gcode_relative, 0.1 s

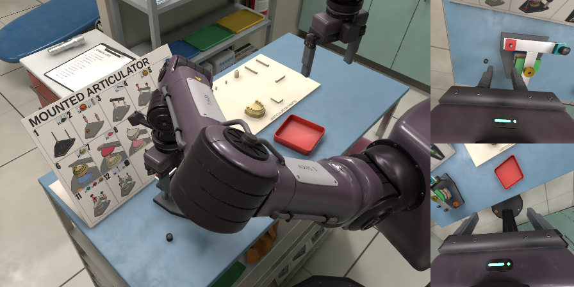R 373 48 325, 0 0 -100, 0 -100 0, 110. L 355 441 140, 0 0 -100, 43 -90 0, 40. Base. Camera -145 595 791, 62 -32 -72, -44 -90 1

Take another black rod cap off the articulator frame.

T2 G91 G1 X16.2 Y-13.7 Z8.5
